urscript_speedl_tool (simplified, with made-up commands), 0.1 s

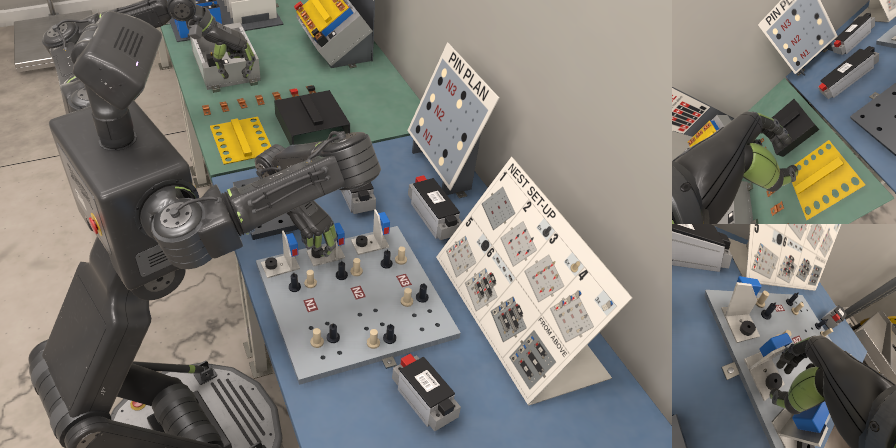R -47 1132 1127, -1 100 -1, 79 0 -61, 31, tips 16 24 124, 24 70 126, 6 70 126, -10 40 66, -21 39 60. L -264 954 1579, 1 100 -1, -97 1 -24, 34, tips 15 -23 124, 24 -72 125, 6 -71 125, -10 -40 66, -21 -39 59. Base. Camera 1174, 0 69 73, 100 0 0

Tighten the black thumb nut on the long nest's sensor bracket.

right: speedl(in_tool([0.004, -0.001, 0.049, 0.00, 0.00, 0.00]), a=5)
right: rq_move(172)
right: set_thumb([0.000, 0.000, 0.000])
right: set_index([0.000, 0.000, 0.000])
right: set_middle([0.000, 0.000, 0.000])
right: set_ring([0.000, 0.000, 0.000])
right: set_little([0.000, 0.000, 0.000])
left: speedl(in_tool([0.000, 0.000, 0.000, 0.00, 0.00, 0.00]), a=5)
left: rq_move(164)
left: set_thumb([0.000, 0.000, 0.000])
left: set_index([0.000, 0.000, 0.000])
left: set_middle([0.000, 0.000, 0.000])
left: set_ring([0.000, 0.000, 0.000])
left: set_little([0.000, 0.000, 0.000])
set_base([0.000, 0.000, 0.00])
